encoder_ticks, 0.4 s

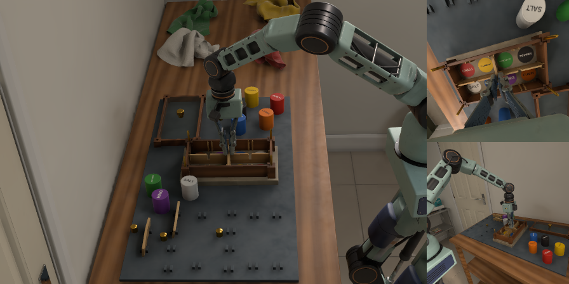R joints -6 47 -39 93 34 55 50, 526 -190 83, -2 1 -100, 100 -9 -2, 5. Torso joints 388. Base. Camera 548 1333 1261, 1 -80 -60, -100 4 -7
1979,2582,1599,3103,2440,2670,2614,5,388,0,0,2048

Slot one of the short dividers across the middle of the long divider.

1979,2579,1600,3106,2440,2667,2613,15,387,0,0,2048
